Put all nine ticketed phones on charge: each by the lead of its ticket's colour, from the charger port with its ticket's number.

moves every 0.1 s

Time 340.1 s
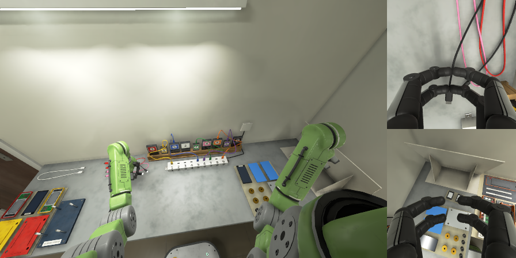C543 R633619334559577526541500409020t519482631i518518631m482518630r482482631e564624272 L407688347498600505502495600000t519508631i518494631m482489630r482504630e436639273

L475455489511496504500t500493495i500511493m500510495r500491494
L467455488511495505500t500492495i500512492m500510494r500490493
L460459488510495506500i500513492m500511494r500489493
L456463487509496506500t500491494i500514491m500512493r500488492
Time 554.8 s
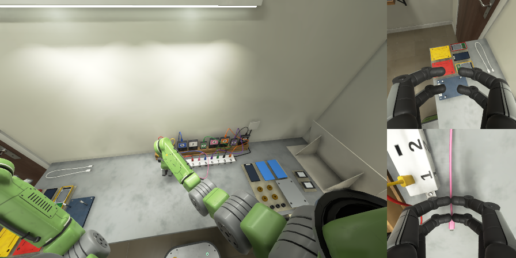C543 R463690353500600501493501400000t518493631i518507631m482508631r482492631e512629293 L343618286436577506510500600021t518518631i518482631m482482631r482518630e425627252

R506470500517493496500i500489494m500489494r500511494 L501499499
R510469499523491495500t500507495i500488493m500488493r500512493
R513468499526489494500t500508494i500487492r500513492
R517468498527488492500i500487491m500487491
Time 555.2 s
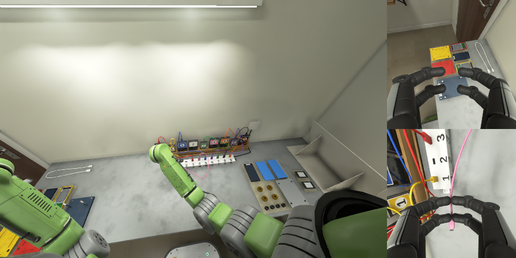C543 R467678354504594534507534406000t518493631i518506631m482508631r482492631e517637282 L343618286436577506510500600021t518518631i518482631m482482631r482518630e425627252

R521468499527488491500t500509494i500486491m500486491r500514491
R524469499526488489500t500510493i500485490m500485490r500515490
R526469500526488488500m500484490r500516490
R528468502526488487500t500511493i500484489m500484489r500516489
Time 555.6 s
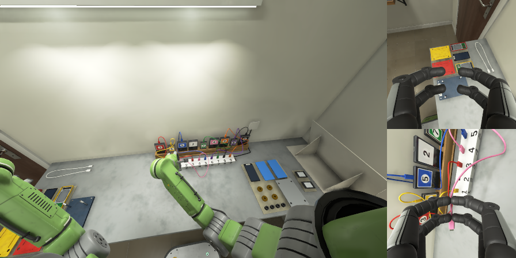C543 R476664355508574566529562427000t518493631i518506631m482508631r482492631e525644269 L343618287436577506510500600021t518518631i518482631m482482631r482518630e425627253

R530467505525489485500t500511492i500483488m500483488r500517488
R531465512524489483500t500512492i500482488m500482488r500518488
R533464519523490482500t500512491i500481487m500481487r500519487
R537466524523491481500i500481486
